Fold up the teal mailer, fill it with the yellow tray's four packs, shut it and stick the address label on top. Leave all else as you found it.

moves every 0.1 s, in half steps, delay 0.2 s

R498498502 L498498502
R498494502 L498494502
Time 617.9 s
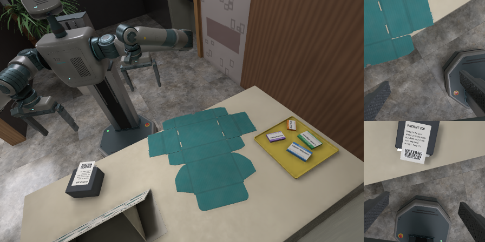C548 R351640374500600500400500491128e275608390 L437641437500600500400500491128e487611493

R498486502e504490500 L498486502e498492500
R498474502e502478500 L498474502e498478498
R498460502e502462500 L496460502e498462500
R496448502e502450500 L496448502e500448498
R496438502e502440500 L496436502e500440498
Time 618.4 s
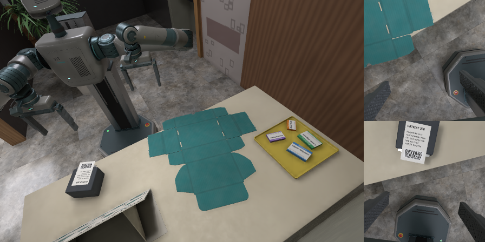C548 R351638374500600500400500491128e275605390 L437638437500600500400500491128e487608493

R496428502e504432502 L498426502e500438494
R498434502e504440502 L498432502e499446492
R498440502e506446502 L498440502e499452492
R498448502e504452500 L498448502e500456494
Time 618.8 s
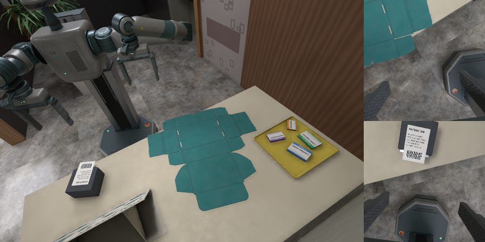C548 R350629374500600500400500491128e275597390 L437630437500600500400500491128e487601493

R498448502e504452500 L498450502e500452498
R498444502e504446500 L496444502e500448498
R496442502e504444500 L496440502e500444498
R496440502e502442500 L496440502e500442498
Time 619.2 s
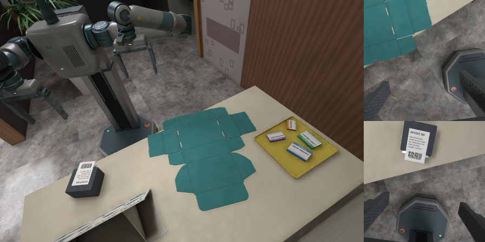C548 R351620374500600500400500491128e275588391 L437620437500600500400500491128e487592492

R496438502e502442500 L498438502e500442498
R498440502e504442500 L498440502e500442498
R498440502e504442500 L498440502e500442498
R498438504e504442500 L496438502e500442498
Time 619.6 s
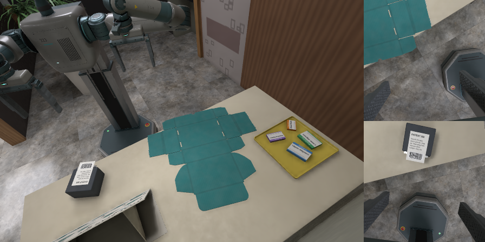C548 R350609374500600500400500491128e275576391 L437609437500600500400500491128e487580492

R498438504e504442500 L496438502e500442498
R498440502e504442500 L496438502e500442498
R496442502e502442500 L496442502e500442500
R496450502e500448500 L498450502e500444504
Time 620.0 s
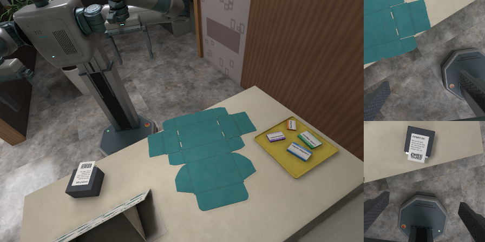C548 R351599374500600500400500491128e275566391 L437599437500600500400500491128e487570492

R496460502e500458500 L498460502e500452506
R498474502 L498472502e500466504
Le500484500
hold
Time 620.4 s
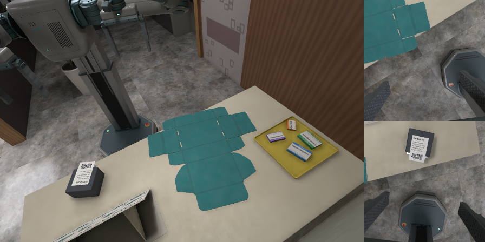C548 R350591374500600500400500491128e275558390 L437592437500600500400500491128e487562493

hold
hold
B500503500
B500507501
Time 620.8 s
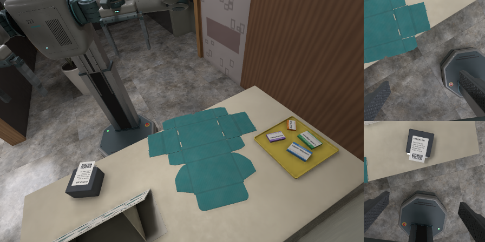C548 R351590374500600500400500491128e275558390 L437591437500600500400500491128e487561494

L498498504 B501514502
B501520502
B501527503
B501532503
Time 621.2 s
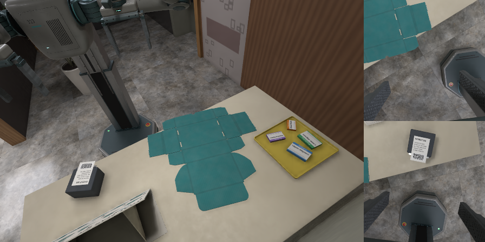C548 R354590375500600500400500491128e281558390 L440590438500600500400500490128e492561495

B502537504
B502542504
B502547505
B502552506
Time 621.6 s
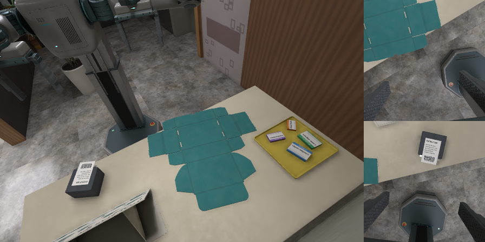C548 R370590376500600500401500490128e297558391 L455591440500600500401500489128e507561498

B502556507
B502559507
B502562506
B502564507
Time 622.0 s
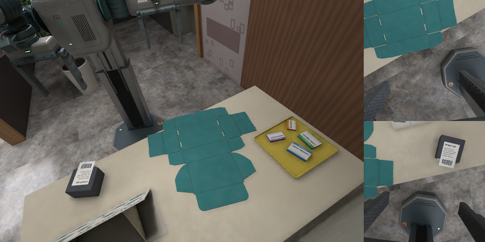C548 R394590378500600500401500488128e321558392 L478591443500600500401500488128e530561502

B503566507
B503567508
R496498502 B503568507
B502568507
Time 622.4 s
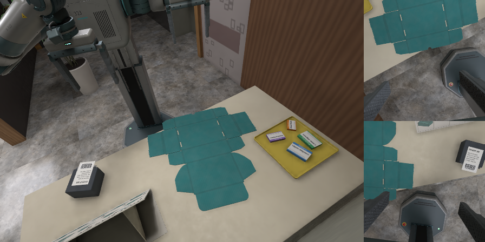C548 R420590380500600500401500486128e343558393 L502591447500600500401500486128e550561506

B503568507
B503567508
B503565508
B502563507
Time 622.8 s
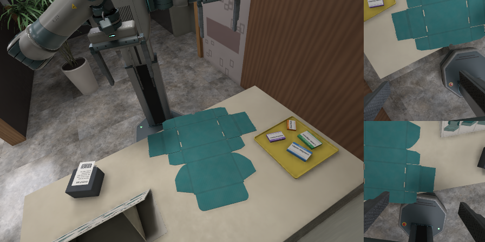C548 R450590384500600500401500484128e373558395 L532591453500600500401500484128e579561513

B502561506
B502557506
B502553506
B502549506
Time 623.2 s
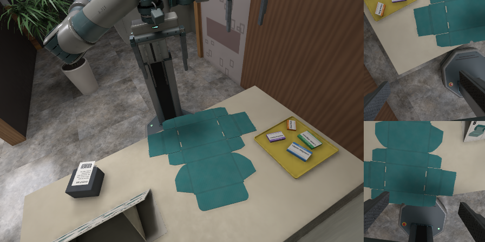C548 R483590389500600500402500482128e408558398 L563591459500600500402500482128e611561521

B502545505
B502540504
B501534504
B501528503
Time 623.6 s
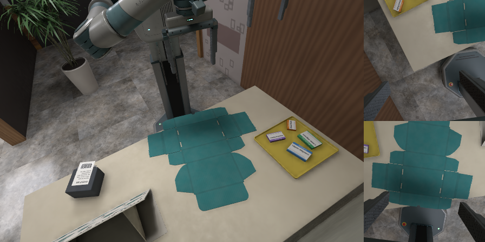C548 R502590392500600500402500480128e424558400 L581591464500600500402500480128e626561525

B501523502
B501517502
B500510501
hold
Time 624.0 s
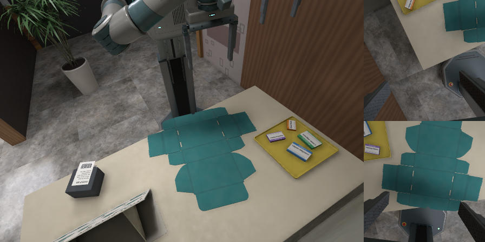C548 R516590394500600500402500480128e438558402 L594591467500600500402500480128e638561528

hold
hold
hold
hold
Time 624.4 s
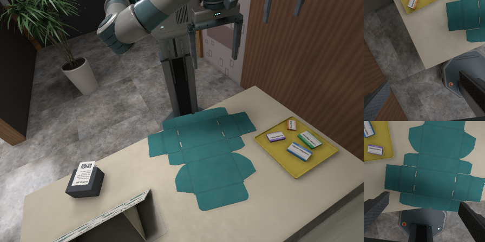C548 R518590395500600500402500479128e441558402 L597591467500600500402500479128e640561529

hold
hold
hold
hold
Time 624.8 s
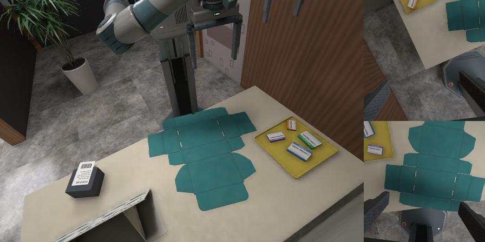C548 R518590395500600500402500479128e441558402 L597591467500600500402500479128e640561529

hold
L496504494
L490516477500500504500
L480536449500500506500
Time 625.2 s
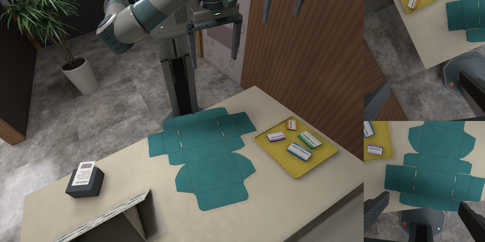C548 R518590395500600500402500479128e441558402 L596591467500600500402500479128e640561529

L466562420501500510500e497520436
L454590393501500510500e492528414
L443616376501500510500e487536401
L432642366499500510500e478544387
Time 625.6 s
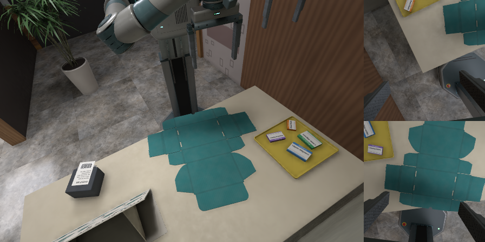C548 R518590395500600500402500479128e441558402 L593598458496600501402496479128e640564520

L424664367e472550384
L419680375496504504500e466556386
L418688389496506500500e458560387
L419686409494510498500e455560397
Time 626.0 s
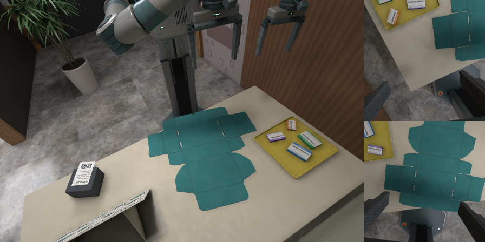C548 R518590395500600500402500479128e441558402 L583622436491600502403491479128e636572501

L427674429494512496500e453558409
L436650448494512496500e457550425
L447620466494510496500e464544444
L462584479494508496500e471530458
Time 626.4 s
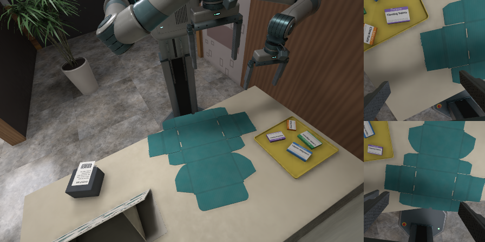C548 R518590395500600500402500479128e441558402 L571649422491600502402491484128e630579488

L477548490
hold
hold
L496498502
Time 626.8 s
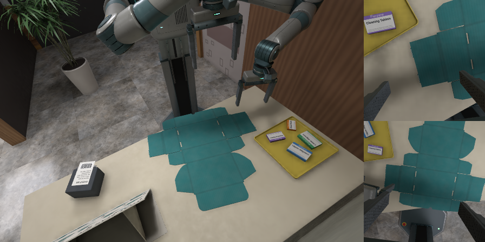C548 R518590395500600500402500479128e441558402 L564666417493600500401493489128e625585480

hold
hold
hold
hold
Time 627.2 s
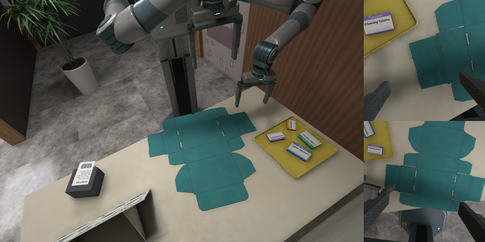C548 R518590395500600500402500479128e441558402 L564667417493600499401493490128e625585480

L498496502
L496496502
hold
L496496502
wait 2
R466528500500498498460e453498489 L498528502500500500460
R436558499500498498460e409494484 L498560504500500500460
R405586495500498498460e374486481 L496584504500500500460
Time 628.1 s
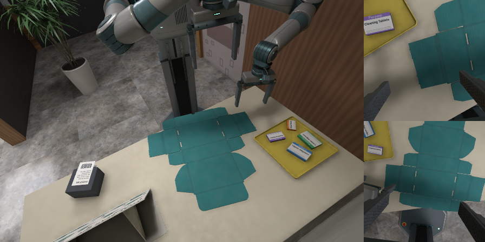C548 R518591395500600500402500479119e440558402 L564667417493600499401493490128e625585480

R395594495502498498461e371486487 L494588502500500500460
R395592495502496498500e377504493 L498582500498500500462
R400592499502496498500 L498580504
R402592499502496498500 L500556504
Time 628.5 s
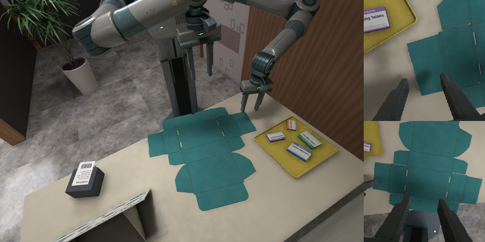C548 R502606394501600500403501478050e418556399 L564681417493600500401493490050e623592480

R402592497502496498500
R399592495502496498500 L498506500500500498500
R398594497502496498500
R398592497502496498500
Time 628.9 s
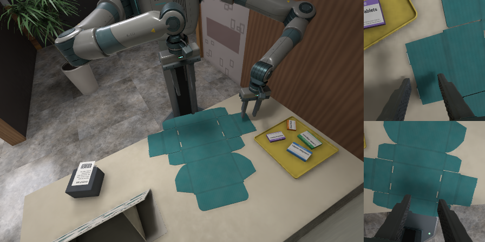C548 R486621393502600500403502475050e400565400 L564689417493600499401493490050e622596480

R400592497
R401592495502498498500e400552535
R401592495500498498500e408556539
R401594495500496498500e407558545
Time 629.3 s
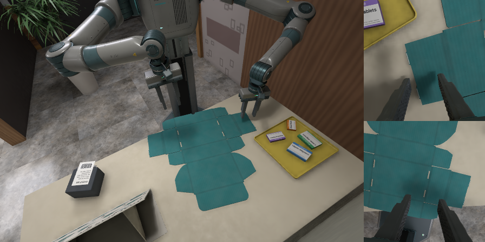C548 R472635392504600501404504474050e387573403 L564689417493600499401493490050e621596479

R402594497500496498500
R402592497500496498500
R404592497500496498500
R410596496500496498500
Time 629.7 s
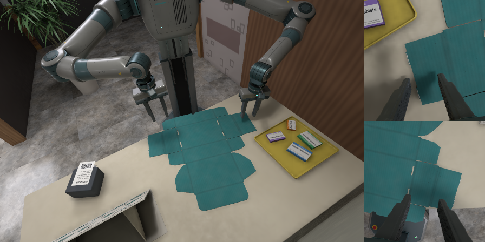C548 R455651391505600502404505472050e371582410 L564689417493600499401493490050e621596479

R417600496
R432606499500498498500
R446610498e472538532
R464610501
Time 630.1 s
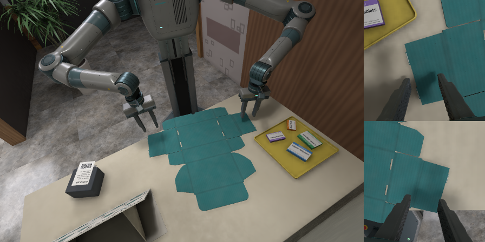C548 R441668390506600502405507470050e359589419 L563689417493600499401493490050e621596479

R478604500
R488574501
hold
R498510502 L500498502
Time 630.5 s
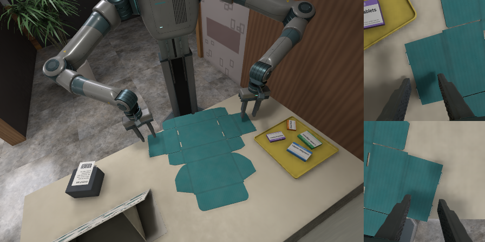C548 R434686390507600503405507469050e356596424 L563689417493600499401493490050e621596479

hold
hold
hold
hold
